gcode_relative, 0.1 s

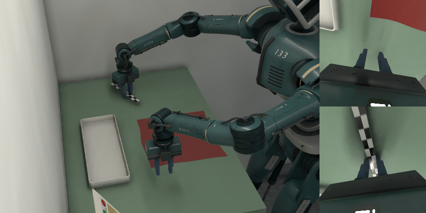R 563 -450 15, -1 0 -100, -90 -44 1, 22. L 521 120 62, 0 -1 -100, -100 0 0, 32. Base. Camera 743 1243 1099, -16 -81 -56, -98 21 -3

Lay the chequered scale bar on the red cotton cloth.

T1 G91 G1 X-1.7 Y0.2 Z10.2 A0.0 B0.0 C0.0 S0.0
